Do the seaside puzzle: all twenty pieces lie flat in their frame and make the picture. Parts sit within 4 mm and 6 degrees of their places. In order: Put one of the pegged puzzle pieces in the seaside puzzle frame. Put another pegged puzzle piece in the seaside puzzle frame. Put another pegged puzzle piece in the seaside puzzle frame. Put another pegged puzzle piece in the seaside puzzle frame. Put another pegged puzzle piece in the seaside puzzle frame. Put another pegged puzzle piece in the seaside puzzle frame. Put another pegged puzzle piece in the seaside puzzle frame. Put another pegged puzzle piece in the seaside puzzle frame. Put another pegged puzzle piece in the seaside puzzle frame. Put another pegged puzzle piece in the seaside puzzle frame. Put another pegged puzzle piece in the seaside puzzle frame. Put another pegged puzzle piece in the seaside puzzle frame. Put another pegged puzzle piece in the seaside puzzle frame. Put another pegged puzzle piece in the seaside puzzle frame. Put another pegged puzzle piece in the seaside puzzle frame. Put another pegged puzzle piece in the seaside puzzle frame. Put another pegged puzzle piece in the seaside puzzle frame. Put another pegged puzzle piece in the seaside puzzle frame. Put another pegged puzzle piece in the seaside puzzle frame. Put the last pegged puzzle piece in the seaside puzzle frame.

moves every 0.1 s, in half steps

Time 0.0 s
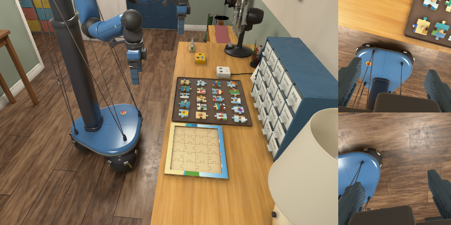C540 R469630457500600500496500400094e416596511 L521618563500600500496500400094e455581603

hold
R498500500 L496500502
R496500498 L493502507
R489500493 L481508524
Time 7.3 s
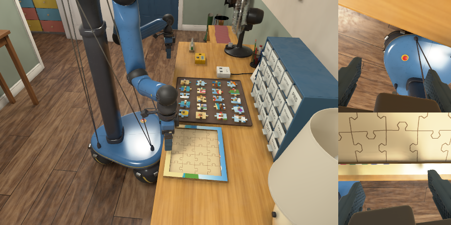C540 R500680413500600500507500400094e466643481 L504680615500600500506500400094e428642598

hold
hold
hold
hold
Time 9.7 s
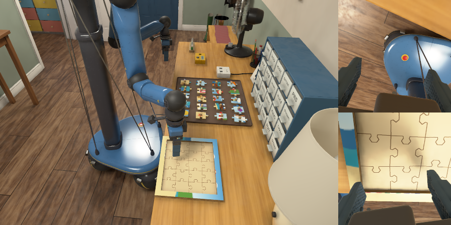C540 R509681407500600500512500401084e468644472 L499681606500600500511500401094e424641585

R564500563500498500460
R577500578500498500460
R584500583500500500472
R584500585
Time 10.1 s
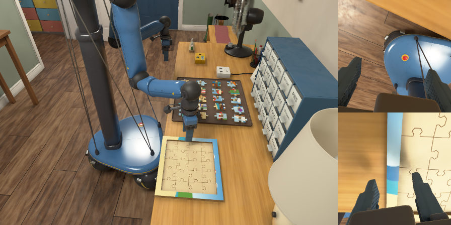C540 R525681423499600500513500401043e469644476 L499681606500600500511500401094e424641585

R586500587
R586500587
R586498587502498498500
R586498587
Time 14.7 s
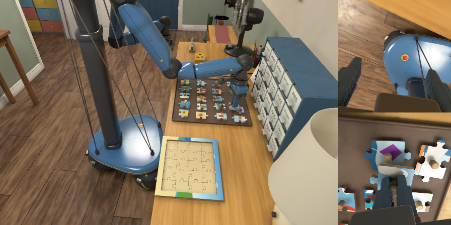C540 R584680468500600500516500401011e505632478 L499681606500600500511500401094e424641585

R449500383
R451500383
R451500383498498500500
R451500385
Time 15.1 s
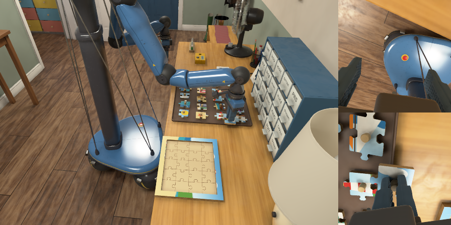C540 R573680442500600501518501402011e499635470 L499681606500600500511500401094e424641585

R451500385498498502500
R451498383
R451498383
R451500383500498500500
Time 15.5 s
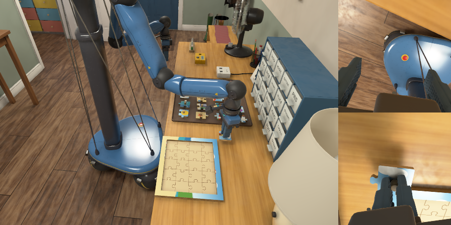C540 R562680416499600501519501402011e496633460 L499681606500600500511500401094e424641585

R451500385
R451498385498498500500
R453498385
R453498385
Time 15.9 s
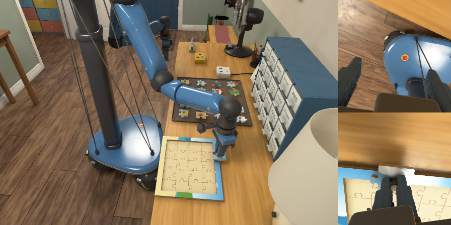C540 R552680394500600501520501402011e496629447 L499681606500600500511500401094e424641585

R453498385
R453498391498498500500
R462498410
R472498431
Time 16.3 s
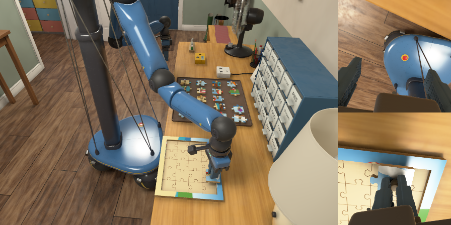C540 R541680367499600501521501402011e496619433 L499681606500600500511500401094e424641585

R483498458
R492498479
hold
hold
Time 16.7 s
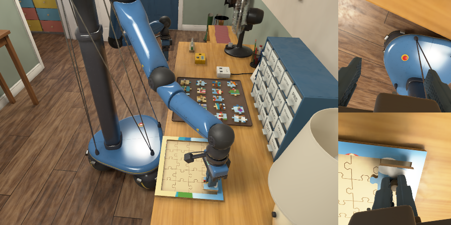C540 R538680361499600500521500402011e496615428 L499681606500600500511500401094e424641585

hold
hold
R498508500
R498516498500498498500
R498520498
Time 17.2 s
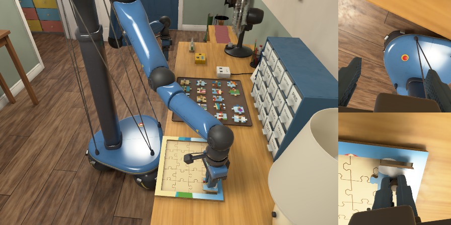C540 R538682361500600500522500402011e496616428 L499681606500600500511500401094e424641585

R500520500
R500518500
R500514500
R500510500
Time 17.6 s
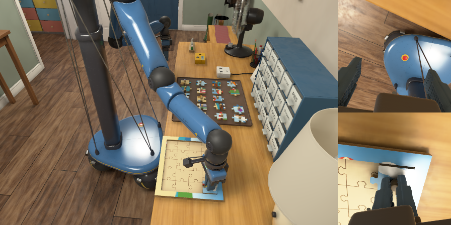C540 R538685361500600500522500402011e496615428 L499681606500600500511500401094e424641585

R500508500
hold
hold
R500502500500500500517
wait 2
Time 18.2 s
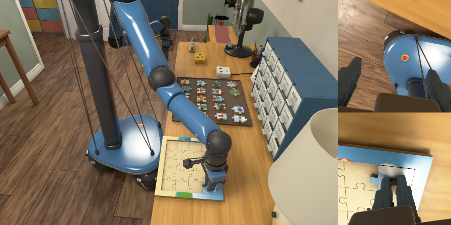C540 R538687361500600500522500402011e496615427 L499681606500600500511500401094e424641585

hold
hold
hold
R500496500
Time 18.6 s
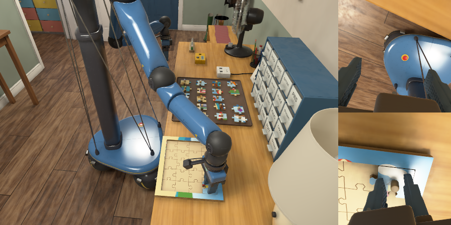C540 R538687361500600500522500402028e496615427 L499681606500600500511500401094e424641585

R500490500
R500482502
R503476508
R506474519500498500500
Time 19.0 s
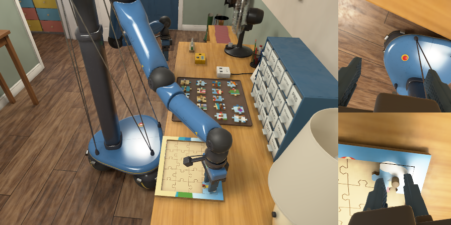C540 R538684361500600500522500402028e495616429 L499681606500600500511500401094e424641585

R513482547502494502500
R522494574502490502500
R531500597500486500500
R535500613500484500500
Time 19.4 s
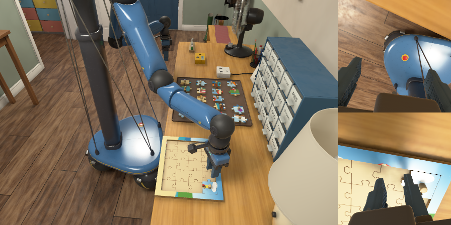C540 R542681373500600500527500404028e494625439 L499681606500600500511500401094e424641585

R536500621500484500500
R536500621500484500500
R538500621502484500500
R538502621502484500500
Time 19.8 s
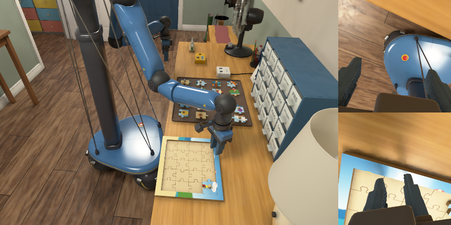C540 R551681403500600499540500408028e492634456 L499681606500600500511500401094e424641585

R538502621502484500500
R538500621502484500500
R538500621502484500500
R538500621502484500500
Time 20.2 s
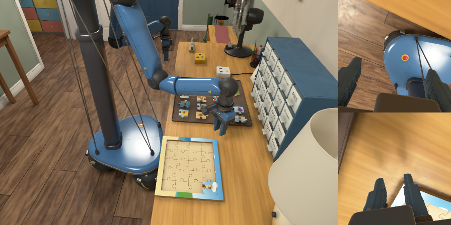C540 R559681429500600500551500414028e491638467 L499681606500600500511500401094e424641585

R536500619502484500500
R535502615500486500500
R531502595500488500500
R522504572502490500500
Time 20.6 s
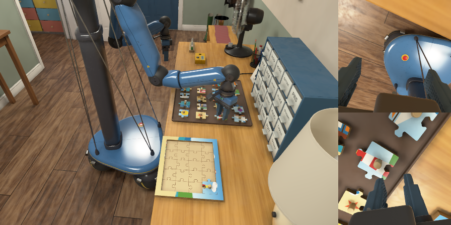C540 R566681453500600499560500420028e491639475 L499681606500600500511500401094e424641585

R515506545502494500500
R508506521
R503502508502498500500
hold
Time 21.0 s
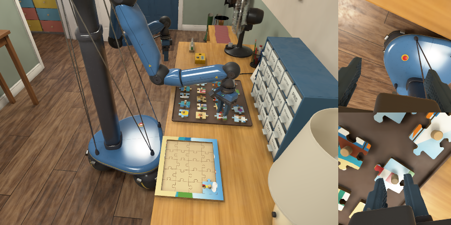C540 R568683460500600500563500422028e492639477 L499681606500600500511500401094e424641585

hold
R500506498
R500514498
R500518498
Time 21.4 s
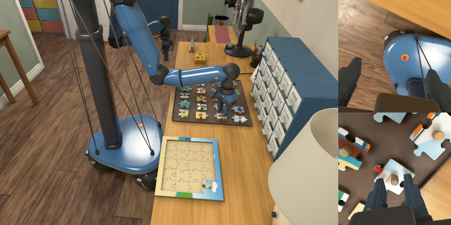C540 R568684459500600500563501422028e492639477 L499681606500600500511500401094e424641585

R500516500
R500512500
R500508500500500500472
R500504500
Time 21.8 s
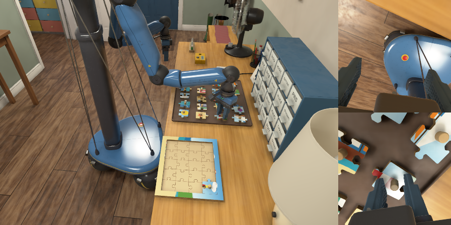C540 R568687459500600501563501422028e491639477 L499681606500600500511500401094e424641585

hold
hold
hold
hold
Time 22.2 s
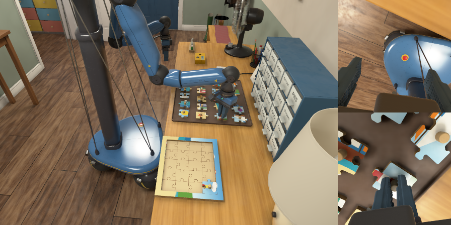C540 R568687459500600501563501422011e491639477 L499681606500600500511500401094e424641585

hold
R500492500
R500482500
R498470496500502500500
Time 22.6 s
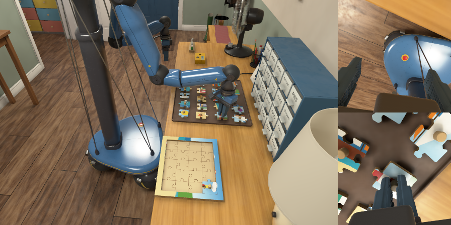C540 R568685459500600501563501422011e492639477 L499681606500600500511500401094e424641585

R495462489500506500500
R486472467500514500500
R475488442500526500500
R462498414500538500500
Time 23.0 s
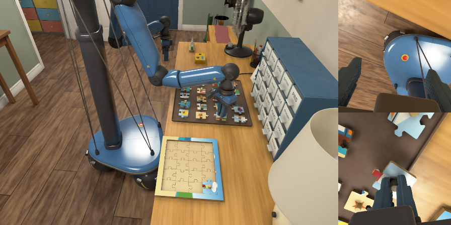C540 R564680450500600501550501414011e491639475 L499681606500600500511500401094e424641585

R452500393498548500500
R446500381498554500500
R446500377500556500500
R446500377500556502500
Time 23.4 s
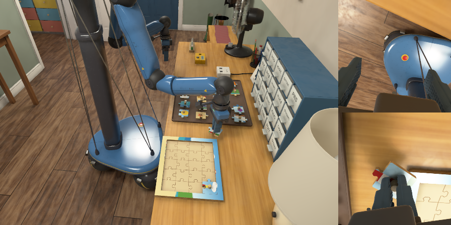C540 R553680424500600501512501401011e488639467 L499681606500600500511500401094e424641585

R446500377498556502500
R446500375498556500500
R448498375498556500500
R446498375498556500500
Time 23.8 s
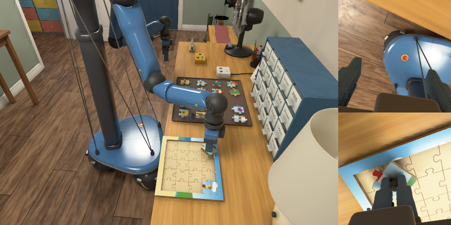C540 R541680396500600501469501405011e488636456 L499681606500600500511500401094e424641585

R446500377498556500500
R448500377498554500500
R451498383498552502500
R457498402500544500500
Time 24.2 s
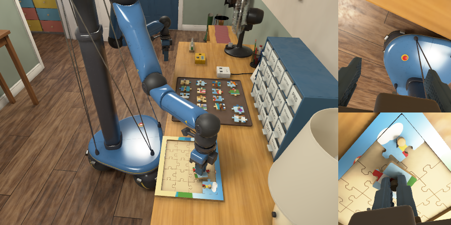C540 R531680373500600501437500422011e488628440 L499681606500600500511500401094e424641585

R467498425500534500500
R481498454498522500500
R494498479498510500500
R497498494
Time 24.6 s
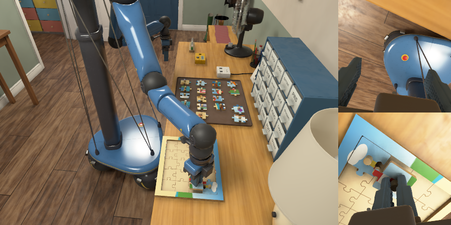C540 R526680362500600500424500435011e488623432 L499681606500600500511500401094e424641585

R500498498
hold
hold
R500506500
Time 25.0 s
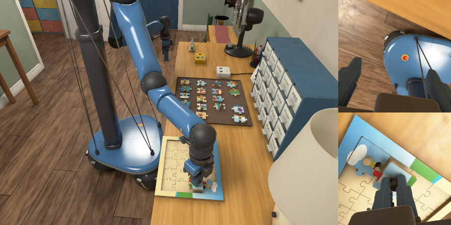C540 R526680362500600500424500435011e488622432 L499681606500600500511500401094e424641585

R500514500
R500520500
R500520500
R500518500
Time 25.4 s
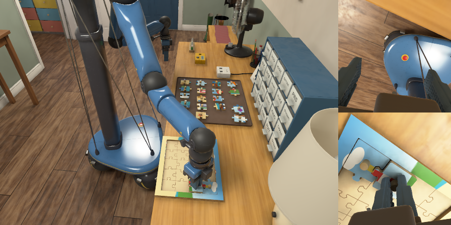C540 R526684362500600500424500435011e488622432 L499681606500600500511500401094e424641585

R500514500
R500512500
R500510500
R500504500
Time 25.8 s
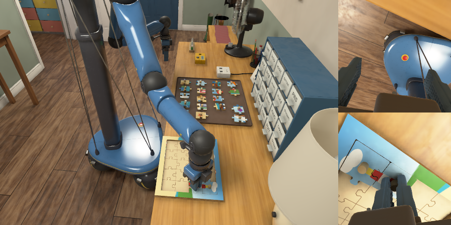C540 R526687362500600500424500435011e488622432 L499681606500600500511500401094e424641585

hold
hold
R500502500500500500517
hold
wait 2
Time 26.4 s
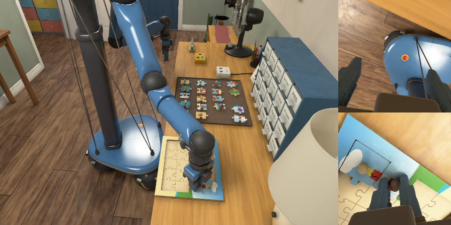C540 R526687362500600501424500435025e488622431 L499681606500600500511500401094e424641585

hold
hold
R500494500
R500486500
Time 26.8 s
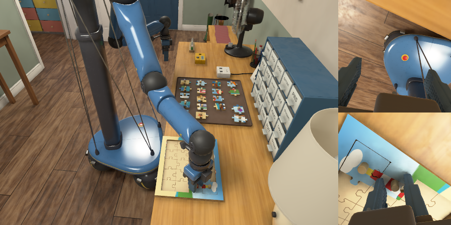C540 R526686362500600500424500435028e488622432 L499681606500600500511500401094e424641585

R503478506
R508472513500498500500
R516476532500494500500
R527488557500488500500
